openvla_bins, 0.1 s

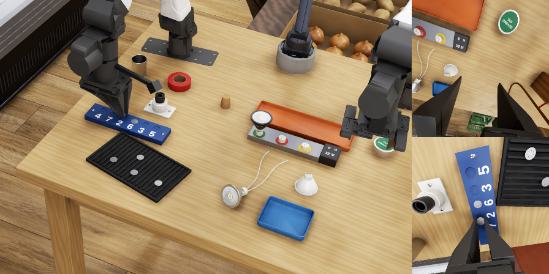R -190 -59 1582, -7 75 66, -39 59 -71, 15. L 338 5 1416, -9 78 62, 95 25 -17, 75. Camera 1054, 6 -74 -67

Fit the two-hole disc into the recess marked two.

128 129 128 128 129 129 48 128 128 128 128 128 128 255
